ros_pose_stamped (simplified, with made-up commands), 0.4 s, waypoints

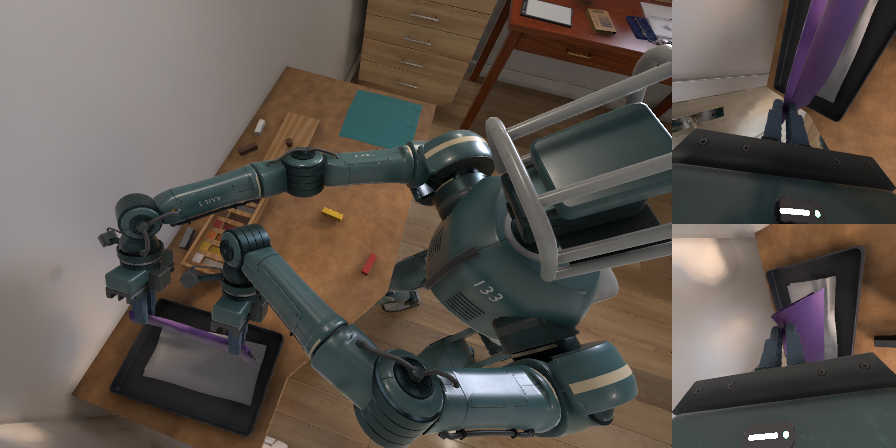R 710 -81 176, 31 52 -80, -40 -69 -61, 8. L 547 18 182, 30 54 -79, -40 -68 -62, 8. Base. Camera 421 140 808, -16 -45 -88, -97 25 5
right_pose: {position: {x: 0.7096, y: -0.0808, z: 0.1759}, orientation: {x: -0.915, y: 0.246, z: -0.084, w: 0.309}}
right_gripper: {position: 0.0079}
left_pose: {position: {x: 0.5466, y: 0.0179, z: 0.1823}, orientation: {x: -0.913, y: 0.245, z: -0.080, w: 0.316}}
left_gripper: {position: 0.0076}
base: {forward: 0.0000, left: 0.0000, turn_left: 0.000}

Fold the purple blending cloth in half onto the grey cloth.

right_pose: {position: {x: 0.7096, y: -0.0815, z: 0.1765}, orientation: {x: -0.915, y: 0.246, z: -0.085, w: 0.309}}
right_gripper: {position: 0.0048}
left_pose: {position: {x: 0.5457, y: 0.0173, z: 0.1823}, orientation: {x: -0.913, y: 0.247, z: -0.079, w: 0.316}}
left_gripper: {position: 0.0000}
base: {forward: 0.0329, left: 0.0432, turn_left: 0.000}
